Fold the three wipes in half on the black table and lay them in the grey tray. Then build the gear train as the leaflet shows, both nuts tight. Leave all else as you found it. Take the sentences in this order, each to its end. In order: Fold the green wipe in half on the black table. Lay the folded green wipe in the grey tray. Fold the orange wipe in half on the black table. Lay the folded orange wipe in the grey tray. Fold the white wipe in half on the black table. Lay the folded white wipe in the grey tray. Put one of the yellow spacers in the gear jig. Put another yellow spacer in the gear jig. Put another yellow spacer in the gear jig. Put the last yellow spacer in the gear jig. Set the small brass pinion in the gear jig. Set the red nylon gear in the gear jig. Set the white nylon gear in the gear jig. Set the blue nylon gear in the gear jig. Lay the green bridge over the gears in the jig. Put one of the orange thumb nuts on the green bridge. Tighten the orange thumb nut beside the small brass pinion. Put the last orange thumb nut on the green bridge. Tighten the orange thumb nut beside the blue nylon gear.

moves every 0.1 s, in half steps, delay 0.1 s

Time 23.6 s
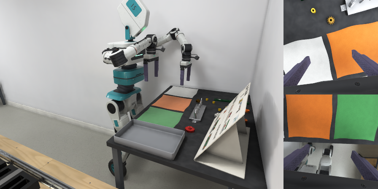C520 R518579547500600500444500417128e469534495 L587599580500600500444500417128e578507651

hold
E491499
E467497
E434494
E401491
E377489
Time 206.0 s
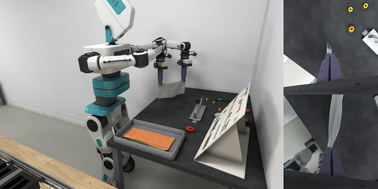C520 R535595558500600499538499407003e498536491 L583595578500600500538500408003e544526639

B500500434
R499500498 L499500498 B500500429
B500500425
B500500422
L499498498 B500500421
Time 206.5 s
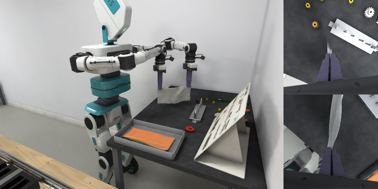C520 R531595531500600499511500401003e479536478 L582595537500600500511500401003e561526609

B500500421
L500500500499502498500 B500500421
L500500500 B500500423
B500500426
L500500500500500500500 B500500431
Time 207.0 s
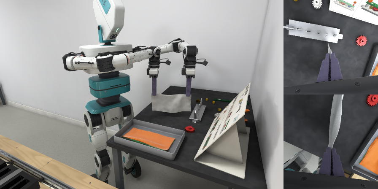C520 R518595505500600500481500402003e453536469 L569595494500600500481500402003e570526570

L502500501 B500500437
B500500444
B500500451
R502500501 B500500460
B500500469
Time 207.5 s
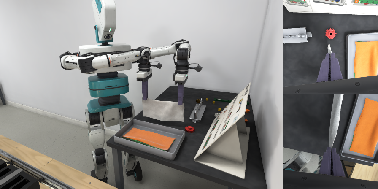C520 R503595487500600500459500409003e431536468 L551595466500600500459500409003e569526539

L501500503 B500500478
B500500488
R502500501 L503500503
hold
hold
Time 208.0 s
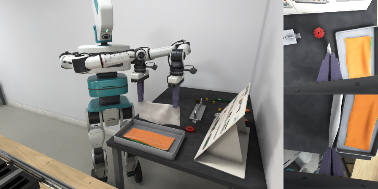C520 R498595483500600500453500412003e425536468 L544595458500600500452500412003e567526530

hold
hold
hold
hold
hold
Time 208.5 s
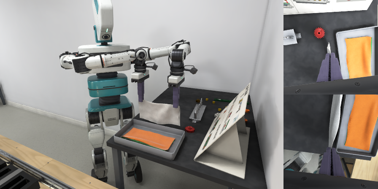C520 R498595483499600500453499412003e426536469 L544595459500600500452500412003e568526530

hold
hold
hold
hold
hold
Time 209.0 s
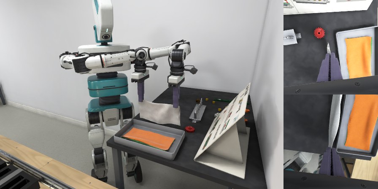C520 R498595483499600500453499412003e425536469 L544595459500600500452500412003e568526530

R498512495 L498512495
R494526489 L494526489
R490530483 L491532481
R487530475 L486530472
R479530458 L476528459
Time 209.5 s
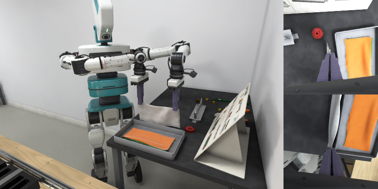C520 R497598481499600500453499412003e424538467 L543598457500600500452500412003e567528527

R470530444 L469530445
R465530435 L465530435
R464528432 L464528432
R467524440 L467524440
R474522450500502500500 L474522450496502500500
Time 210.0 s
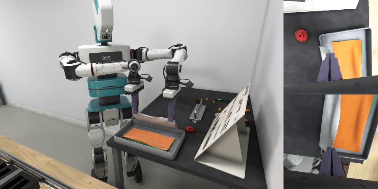C520 R489607466500600500453500412003e414543462 L535607442500600501452501412003e557531512

R479522458503502499500 L479522456
R480522461503500497500 L480520461495500502500
R481522464503500497500 L481522464495500502500
R482520466505500498500e479504493 L482522466
R483524469506500496500e479508493 L483524469497500501500
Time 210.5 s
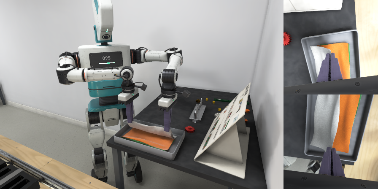C520 R483614454501600502452503412003e407547459 L528613430499600498452497412003e549535503

R483526469506500496500 L483526469495500502500
R486528472506500496500 L486528472
R487528475505500498500 L489528476
R489526480505500498500 L489528480
R492526483503500497500 L490526483
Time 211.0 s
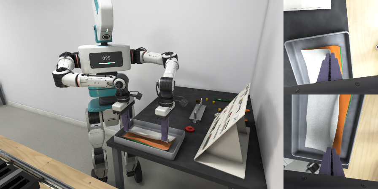C520 R478621446504600508453509412003e403551458 L524621422498600496452495412003e541540497

R493524486503500497500 L493524486
R493522491 L494520489
R496512494 L496512494
R499504497
L500500500
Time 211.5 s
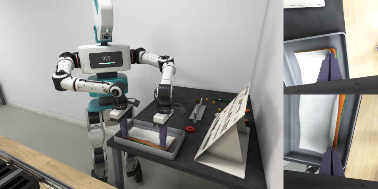C520 R477626443506599511453513413003e401554458 L522626419498600495452495412003e536544494

R500500500501500498500
hold
hold
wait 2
R502500501
hold
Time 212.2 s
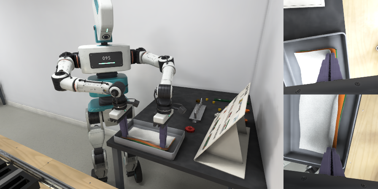C520 R477626443506599511453513413003e401554458 L522626419498600495452495412003e536544494

hold
hold
R499500497499500502514 L499500497500500500515
R498500495499500502510 L498500495499500502510
R496498494 L496500494497500501500
R496498494497500501500 L496500494
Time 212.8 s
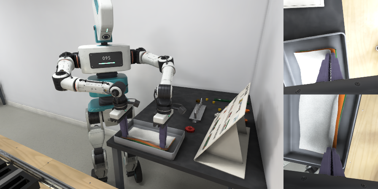C520 R477626442506599511453512413003e402554459 L522626418497600495452494412013e536545494

R498498495 L498498495
R498498495497500503506 L498498495499500502500
R498496495495500502500 L498496495497500501500
R497492497495500502500 L498492495497500501514
R497486497494500504500 L498484495497500501506
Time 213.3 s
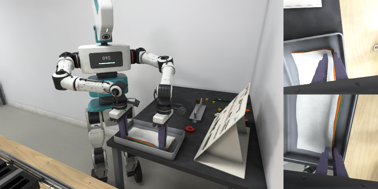C520 R476626441504600509453510412013e402553458 L521626417497600494452493412018e535545494

R499480497494500504506 L499478497497500501512
R501468503494500504500 L501468503
R504454506494500504505 L503456508502500501500
R507436514494500504500 L507436514503500499512
R510430517495500502500e509456499 L508430517503500499500
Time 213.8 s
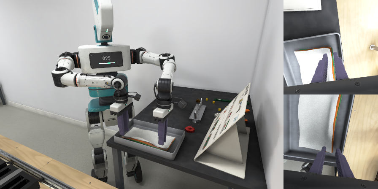C520 R476618441501600502453502412030e402549458 L521618417496600492452491413019e538541495

R508452512 L506452511
R502484505499500502500 L502484505
L500502500
hold
hold
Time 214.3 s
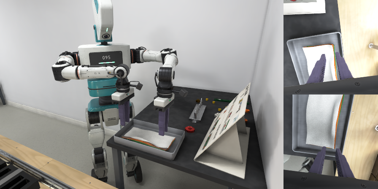C520 R477608443499600500453499412030e404542458 L523609419497600493452492412031e540535497

hold
hold
R478474501500504500500 L498476519503486499500
R455448503500510500506 L498454540505470498506
R446444505500512500500 L498450549504466500500
R445456507500512500500 L498462549504466500500e529466530
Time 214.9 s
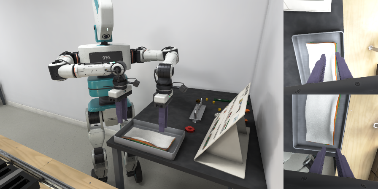C520 R474605443499600500451499413030e399540457 L522605422498600494459494409031e543531499

R443470506500514500500e440486492 L501474548504466500500
R443480506502514501500e446486494 L501484548504466502500
R442484508502516501500 L499486548504468502500
R442488508502518501500 L501488548504468502500
R440488509502518501500 L501490548504468502500
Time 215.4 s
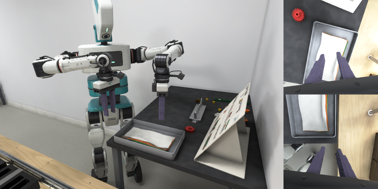C520 R457595446500600499438499421036e383536455 L522597436499600497493497400037e552524508

R440488509502518501500 L504492547502468501500
R440488509499520502500 L504492547503468499500
R440490509499522502500 L504492547504468500500
R439492511502522501500 L504492547504468502500
R439492511502524501500e442494514 L504494547502468501500
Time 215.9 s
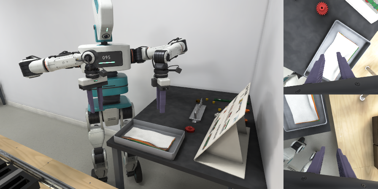C520 R441591448500600499425499434036e367536456 L523594449500600498523498403037e559522517

R436494512500524500500e438492519 L506496548502470501500
R436494512500526500500 L506494548502470501500
R436494512502526501500 L506496546503470499500
R435496514502528501504 L506498546501470498504
R433498515501530503500 L508500547500470500500
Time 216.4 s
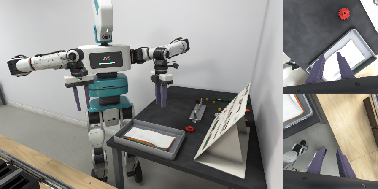C520 R423590451500600499411500454036e350535462 L525593462500600499551499414037e565522526

R437498515501528503500 L509498545502472501500e517496538
R462498508500516500500 L505498528502484501500
R487500501500506500500 L501500509
R498502499
hold
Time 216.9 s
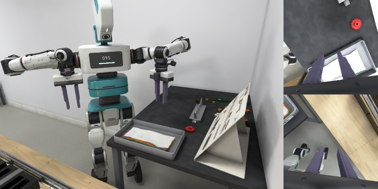C520 R411589454500600499404500472040e338536468 L526592471500600499566499425041e568521534

hold
hold
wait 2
B500500496
B500500488
B500500478
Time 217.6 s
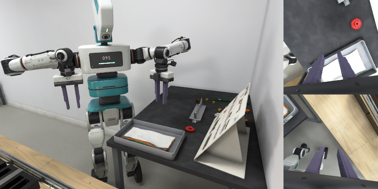C520 R411589454499600499404499472040e338536468 L526592471500600500566500425041e568521533

B500500470
B500500462
L498500499 B500500454
R497500501 B500500447
B500500441
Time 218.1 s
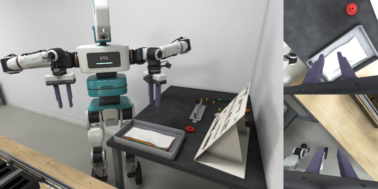C520 R398589458499600499401499484040e328536481 L514592460500600500556500417041e564521517

B500500435
L500500498 B500500429
B500500425
L498500500 B500500423
B500500421
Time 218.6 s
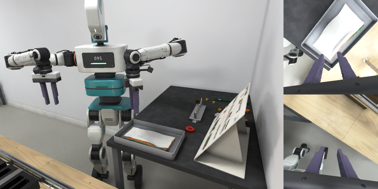C520 R373589472499600500400499509040e311536511 L487592444500600500533500406041e549521486

B500500419
B500500418
B500500419
B500500421
B500500423
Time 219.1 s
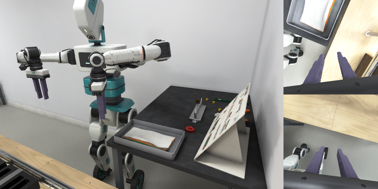C520 R350589495499600500408500539040e303536552 L449592434500600500503500400041e521521456

B500500426
B500500431
B500500437
B500500443
B500500449
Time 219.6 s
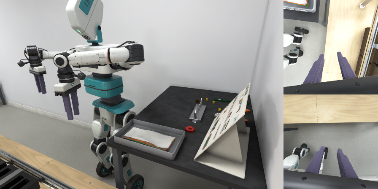C520 R335589521499600500422500563040e306536588 L415592435500600500476500403041e490521437

L502500499 B500500456
B500500464
B500500473
R500500497 B500500482
L502500499 B500500490
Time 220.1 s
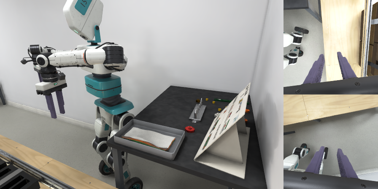C520 R331589537499600500433500574040e312536608 L396592440500600500461500408041e470521430

B495500497
L503500500 B483500500
B470500501
B463500500
B467500500
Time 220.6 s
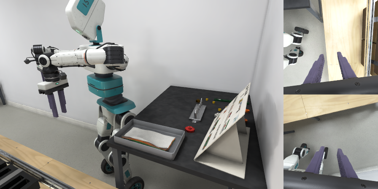C520 R335590542500600501434499575040e318536614 L399593445500600500459500409041e474522434

B481500499
hold
hold
B500500500
B497500500
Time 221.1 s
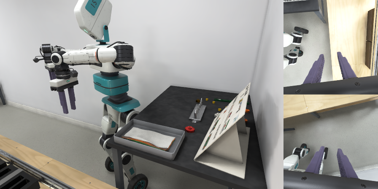C520 R342590549499600500434499575040e325536620 L406593451500600500459499409041e481522439

B496500500
B495500500
B494500500
B493500500
B493500500
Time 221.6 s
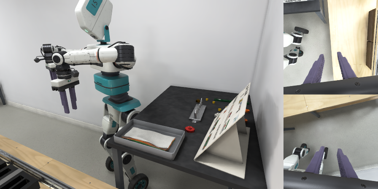C520 R344590550499600500434499575040e326536621 L408593452500600500459500409041e482522441

B492500500
B492500500
B491500500
B491500500
B490500500
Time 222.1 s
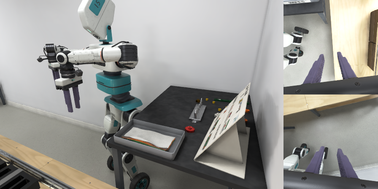C520 R347589553499600500434499575040e330536624 L411592455500600500459500409041e486522443

B490500500
B490500500
B489500500
B489500500
B489500500
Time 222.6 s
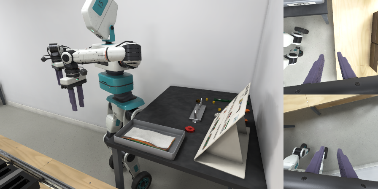C520 R352589556499600500434499575040e334536628 L415592458500600500459500409041e490522447

B490500500
B490500500
B490500500
B490500500
B490500500
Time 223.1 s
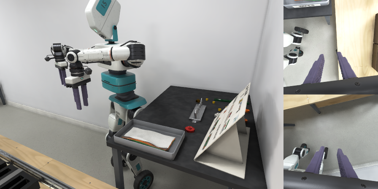C520 R356589560499600500434499575040e339536631 L420592462500600500459500409041e495522450

B491500500
B491500500
B492500500
B493500500
B494500500
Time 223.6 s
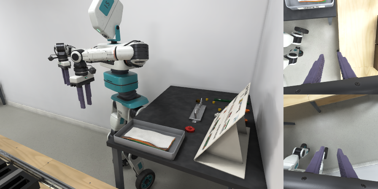C520 R360589563499600500434499575040e343536635 L424592465500600500459500409041e498522454

B494500500
B495500500
B496500500
B497500500
B497500500
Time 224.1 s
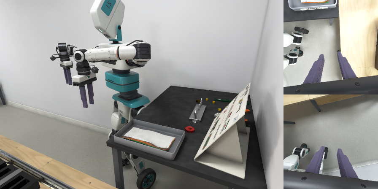C520 R363589565499600500434499575040e345536636 L426592467500600500459500409041e501522455

hold
hold
hold
hold
hold
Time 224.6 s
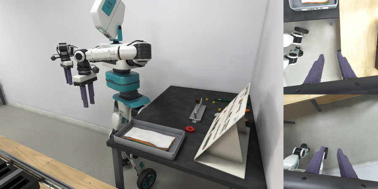C520 R363589565499600500434499575040e345536637 L427592468500600500459500409041e501522456

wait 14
E510498
E534493
E567485
E599478
E622473
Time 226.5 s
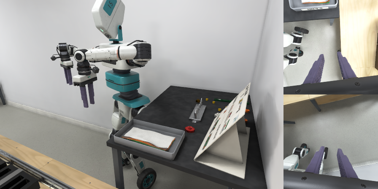C520 R363589565499600500434499575040e345536637 L427592468500600500459500409041e501522456

E631471
E625472
E604477
E570484
hold
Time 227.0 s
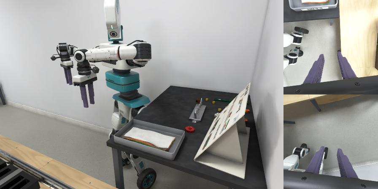C520 R363589565499600500434499575040e345536637 L427592468500600500459500409041e501522456

hold
hold
hold
hold
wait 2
B500500503
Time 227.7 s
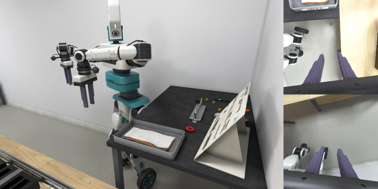C520 R363589565499600500434499575040e345536637 L427592468500600500459500409041e501522456

B500500512
B500500524
L502500498 B500500535
R500500498 B500500545
R500500498 B500500555
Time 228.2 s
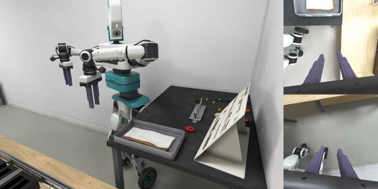C520 R365589557499600500428499570040e342536629 L437592464500600500467500406041e510522458

B500500563
L502500501 B500500569
B500500573
R501500498 B500500576
B500500577
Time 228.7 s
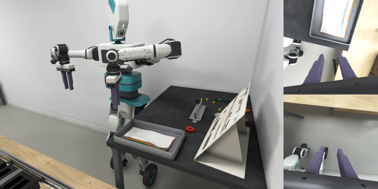C520 R376589531499600500413499549040e336536596 L469592460500600500492500400041e540522472

B500500577
B500500574
B500500569
L500500500 B500500563
R499500501 B500500556
